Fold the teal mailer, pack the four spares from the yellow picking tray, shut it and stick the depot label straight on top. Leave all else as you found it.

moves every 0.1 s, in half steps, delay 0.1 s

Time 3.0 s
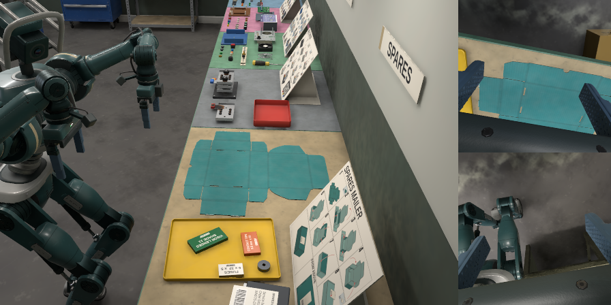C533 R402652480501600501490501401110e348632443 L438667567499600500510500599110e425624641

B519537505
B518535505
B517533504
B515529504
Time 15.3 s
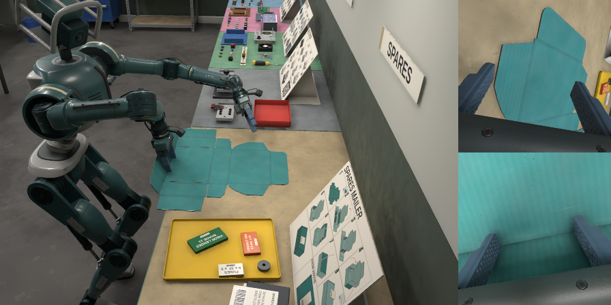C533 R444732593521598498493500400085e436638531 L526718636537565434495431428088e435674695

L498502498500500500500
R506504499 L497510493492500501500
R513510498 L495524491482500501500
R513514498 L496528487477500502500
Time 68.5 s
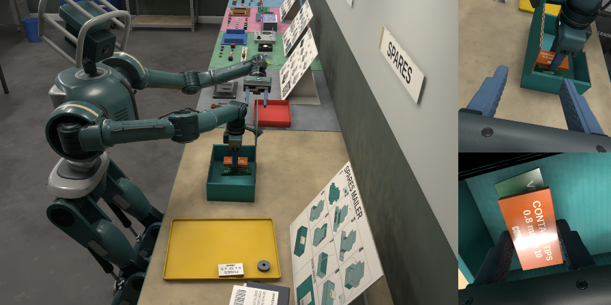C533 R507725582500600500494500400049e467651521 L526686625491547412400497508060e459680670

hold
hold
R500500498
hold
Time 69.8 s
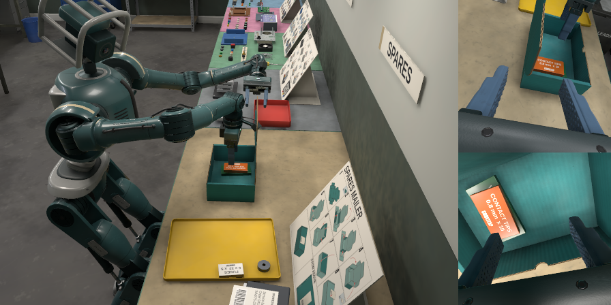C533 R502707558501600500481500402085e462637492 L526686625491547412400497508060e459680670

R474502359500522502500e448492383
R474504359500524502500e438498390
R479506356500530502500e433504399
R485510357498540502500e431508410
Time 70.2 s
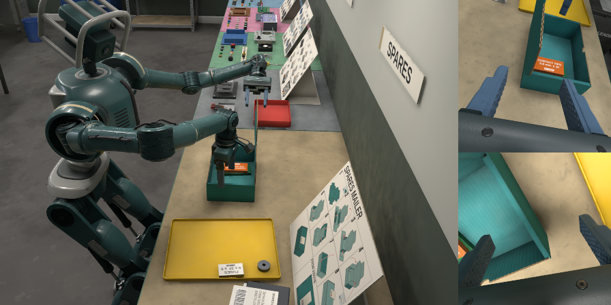C533 R497707527500600501463501407097e449636467 L526686625491547412400497508060e459680670

R498518362498554500500e436512428
R508524361500566500500
R515526360500572502500
R515528360498574502500
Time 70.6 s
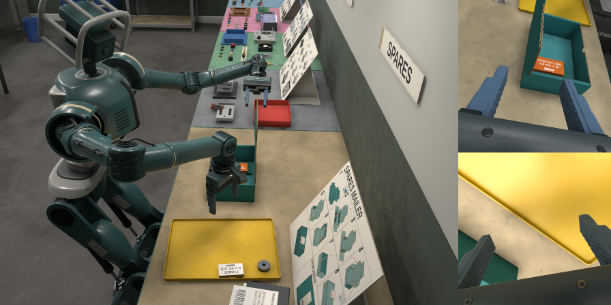C533 R497711497500600501428501431097e436640453 L526686625491547412400497508060e459680670

R515528360498576500500
R514526366498572500500e471514479
R512522388498560500500e484506489
R511516417498544500500
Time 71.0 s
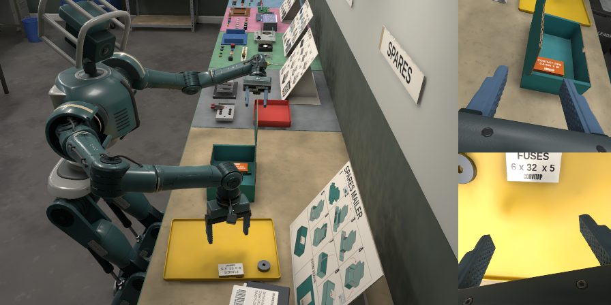C533 R500717467500600500402500479097e430644448 L526686625491547412400497508060e459680670

R504508456500524500500
R500502486
hold
hold
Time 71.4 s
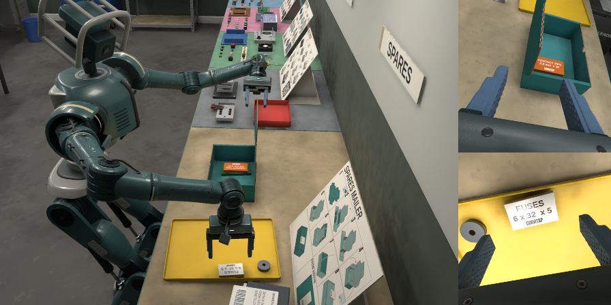C533 R501718459500600500400500495097e429645448 L526686625491547412400497508060e459680670

hold
hold
R502500502
hold
hold
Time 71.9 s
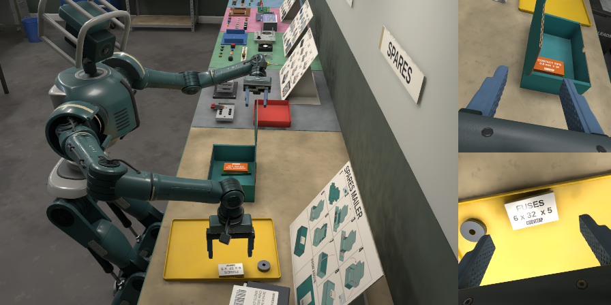C533 R501718459500600500400500494097e429644448 L526686625491547412400497508060e459680670

hold
R503532496500500500497
R503564492
R503570494500498500497
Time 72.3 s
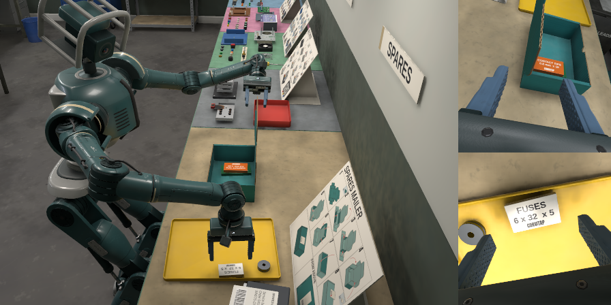C533 R501725458500600500400500494094e431647449 L526686625491547412400497508060e459680670

R501554496500498498497
R500530500
hold
hold
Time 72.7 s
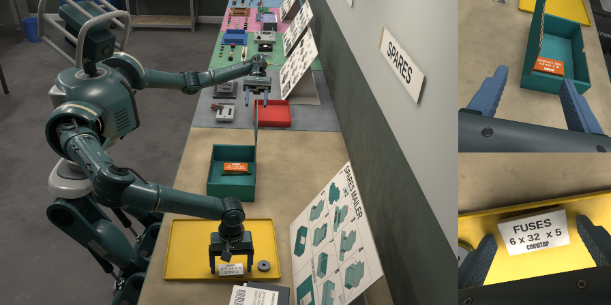C533 R502733458500600500400500493091e432650449 L526686625491547412400497508060e459680670

R500498500500500500497
hold
R500500500500500500497
hold
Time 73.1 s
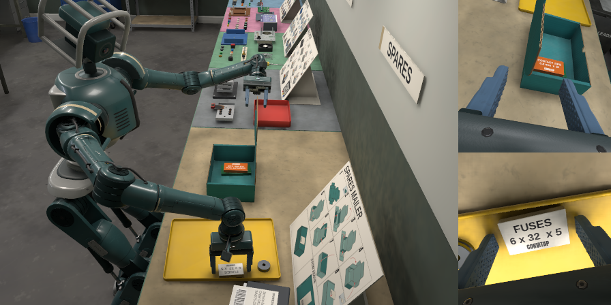C533 R502733458500600500400500493085e432650449 L526686625491547412400497508060e459680670

R500500500500500500497
hold
R500500500500500500497
hold
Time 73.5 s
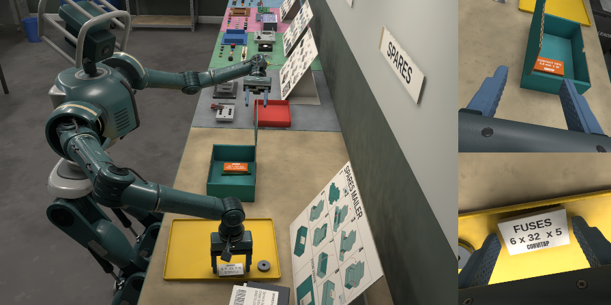C533 R502733458500600500400500493080e432650449 L526686625491547412400497508060e459680670

R500500500500500500497
hold
R500500500500500500497
hold
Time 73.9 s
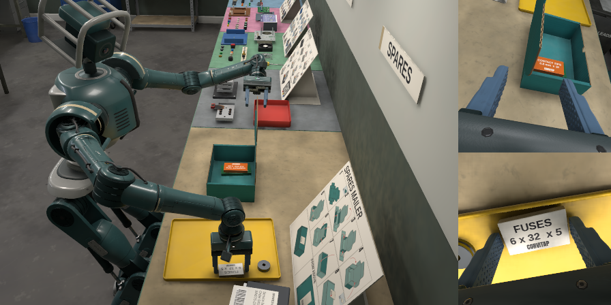C533 R502733458500600500400500493074e432650449 L526686625491547412400497508060e459680670

R500500500500500500497
hold
R500500500500500500497
hold
R500500500500500500497
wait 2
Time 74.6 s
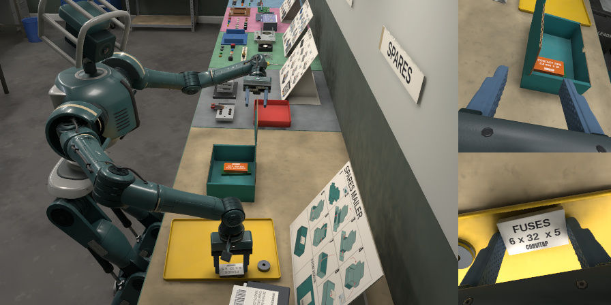C533 R502733458500600500400500493069e432650449 L526686625491547412400497508060e459680670

R500456500500500500497
R499414508500496500500
R496406544500478500500
R491424584500458502500e501462506
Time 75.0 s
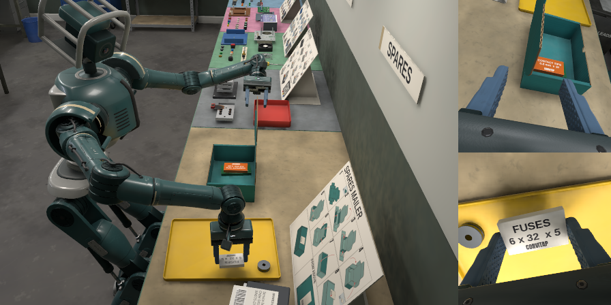C533 R501721460501600500400501490069e430647448 L526686625491547412400497508060e459680670

R488450616500440502500e516468515
R485474631500432500500e527478521
R484486635500430500500
R486486636500428500500
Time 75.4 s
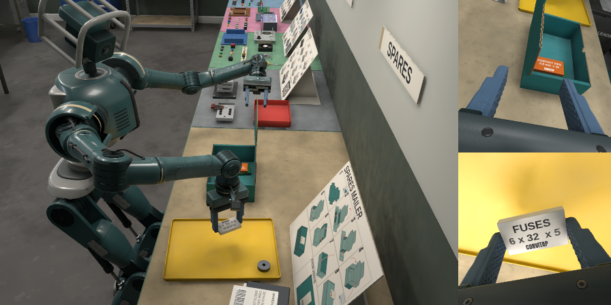C533 R499711485500600500415500448069e432641451 L526686625491547412400497508060e459680670

R486486638500428502500
R492486639502432502500e559486557
R508490636502442500500e566488573
R525494634502450500500e571492590
